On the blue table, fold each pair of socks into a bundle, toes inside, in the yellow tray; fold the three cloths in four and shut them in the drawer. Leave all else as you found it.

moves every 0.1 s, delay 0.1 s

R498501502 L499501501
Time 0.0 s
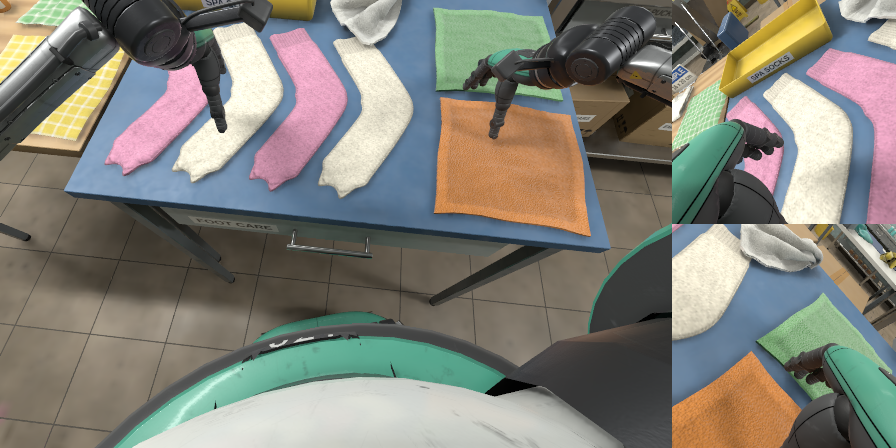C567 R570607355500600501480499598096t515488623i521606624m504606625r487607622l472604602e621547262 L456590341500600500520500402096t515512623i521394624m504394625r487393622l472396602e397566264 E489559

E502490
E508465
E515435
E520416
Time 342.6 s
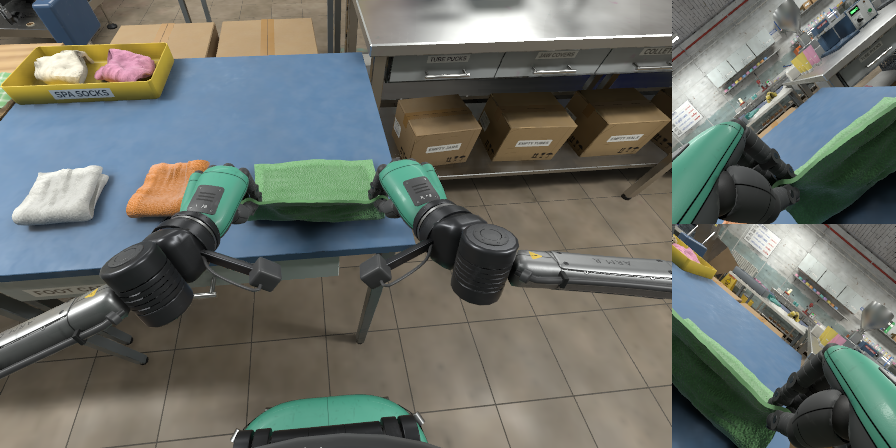C556 R519594331485588546472452583000t516538625i523552626m504547625r488546621l472549609e616553269 L468595327507588548488548413000t516459624i522448626m502453624r488453622l472451609e388573241 E495547

R499491516487499495500 L499491516486502502500
R499492516487499495500 L499492517486502502500
R498493516487499496500 L498493517486501502500
R498495516486499496500 L498495517487500502500
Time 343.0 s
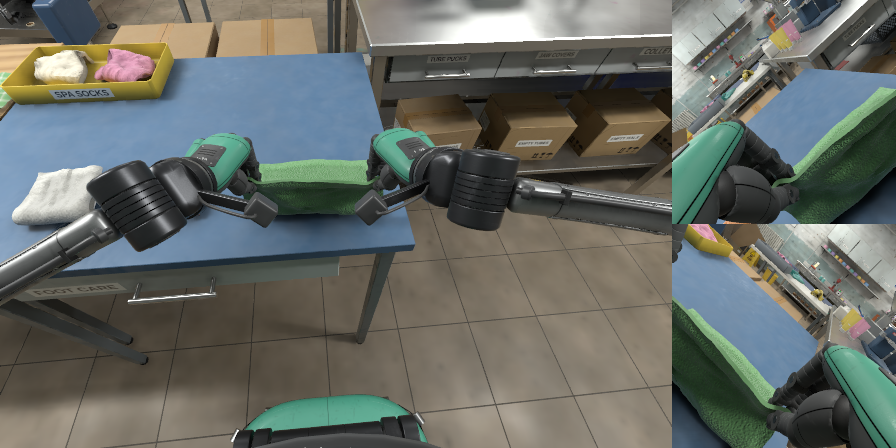C556 R518591338491596526467473590000t516538625i523552626m504547625r488546621l472549609e612549276 L467591335504596526484527405000t515458624i522448626m502452624r488453622l472451609e391571253 E495547

R498497517487499495500 L499497516487501502500
R498500516487499496500 L499500516486501502500
R498502516487500496500 L499502516486500502500
R498504516487500497500 L499504516487500501500
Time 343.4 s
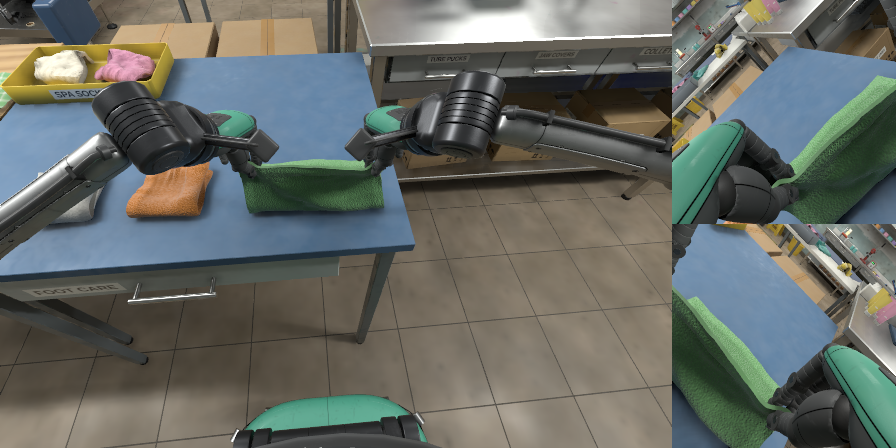C556 R517591344497600506465493594000t516538625i523552626m504547625r488546621l472549609e606547283 L466591341502600506483506402000t515458624i522448626m502452624r488453622l472451609e397569263 E495547

R498505516487500497500e483495516 L499505516487500500500
R499507516487500497500 L498507517487500500500m503510495
R499508517487500498500 L498508517487500500500
R498510517486500498500 L498510517486500500500
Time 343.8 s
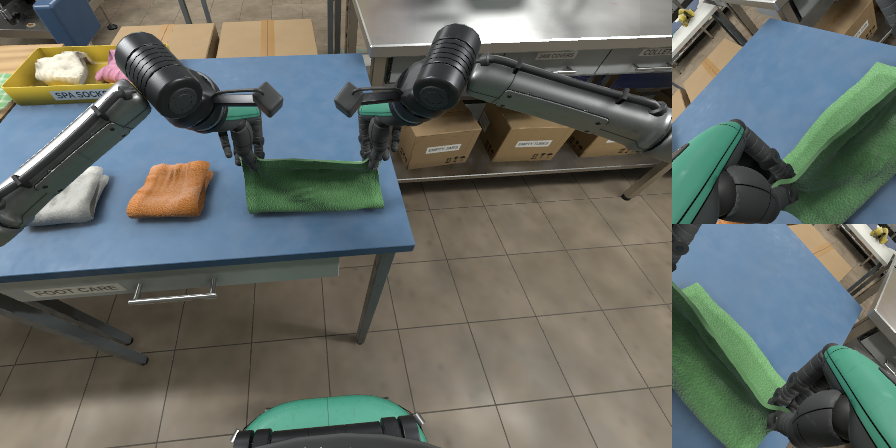C555 R517594351501599486465513593000t516538625i523552626m504547625r488546621l472549609e598547290 L466595347502599486483486402000t515457624i522448626m502452625r488453622l472451609e404568271 E495547

R498510518487500498500 L499510518487500500500
R499513519487500498500 L499513519487500500500
R499515519487500498500 L498516519487500499500
R498517518488500499500 L498518518488500499500
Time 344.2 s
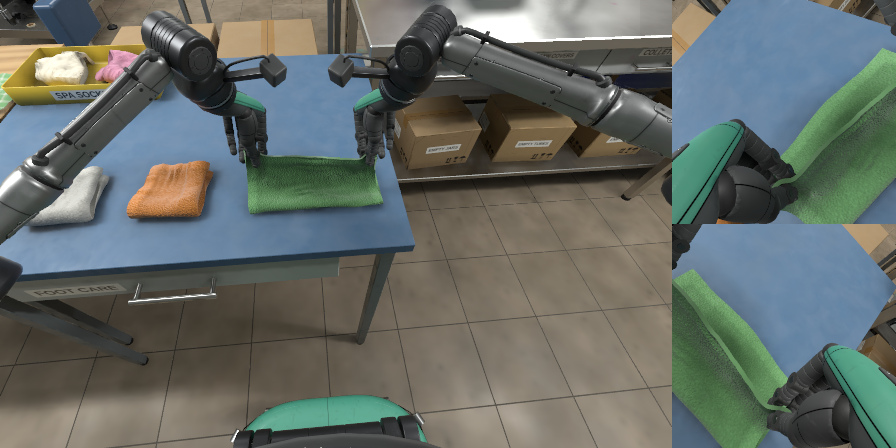C555 R516599357503595468466531589000t516538625i523552626m504547625r488546621l472549609e587548297 L465599353503595468482469407000t515457624i522448626m502452625r488453622l472451609e413565280 E495547

R498519517490501499500 L498519517489499499500
R499518514491501499500 L498518514491499499500
R500515511493500499500 L498515511493500500500
R500511508495500500500 L498511508496500500500
